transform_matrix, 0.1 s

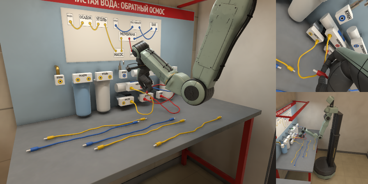R 513 -130 165, -38 -23 -89, 81 -54 -21, 1, tips 22 41 128, 25 69 130, 8 54 76, -13 52 67. Base. Camera -41 609 396, 64 -73 -24, -76 -65 -1
matrix: 0.439 0.813 -0.383 0.513 0.807 -0.544 -0.229 -0.130 -0.395 -0.209 -0.895 0.165; gripper: 0.001; thumb: 0.022 0.041 0.128; index: 0.025 0.069 0.130; middle: 0.008 0.054 0.076; ring: -0.013 0.052 0.067
base: 0.000 0.000 0.000

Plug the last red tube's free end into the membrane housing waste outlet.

matrix: 0.638 0.689 -0.344 0.523 0.623 -0.724 -0.296 -0.156 -0.453 -0.026 -0.891 0.177; gripper: 0.000; thumb: 0.025 0.054 0.123; index: 0.027 0.057 0.124; middle: 0.008 0.053 0.076; ring: -0.013 0.052 0.068
